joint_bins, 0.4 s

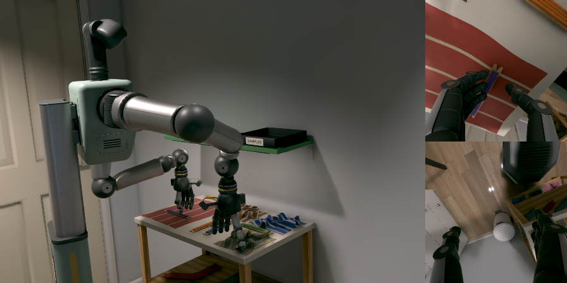R joints 85 78 -109 126 -71 -15 47, 348 -368 148, 0 0 -100, 0 100 0, 126, tips 0 -75 145, 23 74 147, 0 74 147, -23 74 147. L joints -7 -4 7 113 -11 -106 45, 411 250 56, 0 0 -100, -74 -67 0, 32, tips 0 26 145, 23 -24 147, 0 -24 146, -23 -24 146. Torso joints 837. Base. Camera -218 -1583 701, 39 90 -18, 91 -41 -6

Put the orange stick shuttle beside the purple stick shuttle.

128 128 128 128 128 128 128 255 128 128 128 128 128 128 128 128 128 128 128 128 132 135 103 123 144 128 186 64 128 128 128 128 128 128 128 128 128 128 128 128 128 128 128 128
